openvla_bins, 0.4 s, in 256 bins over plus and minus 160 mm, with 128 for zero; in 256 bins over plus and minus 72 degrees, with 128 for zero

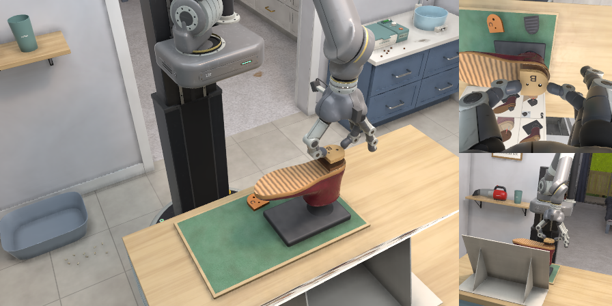R 257 -7 1081, 4 79 62, 89 -30 33, 45, tips 0 -37 160, 30 94 176, 0 31 160, -30 95 176. Camera 909, -5 -77 -63

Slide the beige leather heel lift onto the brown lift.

128 136 134 128 128 128 51 128 128 128 128 128 128 128 128 128 128 128 128
